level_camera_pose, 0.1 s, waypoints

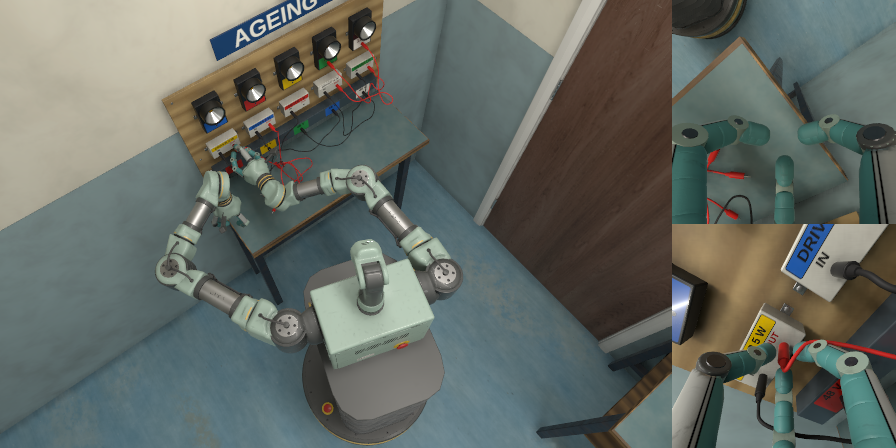R -375 1280 929, -63 1 78, 1 100 -1, 20, tips 0 -17 146, 17 9 146, -15 9 147. L -399 1408 729, -1 100 0, -86 -1 -51, 30, tips 0 22 133, 20 -11 132, -20 -11 133. Base. Camera 2298, -3 89 45, 100 3 0
R406820482437501578501600499020t500500500i500500500m500500500 L400852432499600500414499449030t500500500i500500500m500500500 B500500500

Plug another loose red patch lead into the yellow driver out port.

R407820481437501578501600499022t500499500i502501501 L400852432500600500414500450030i500499500
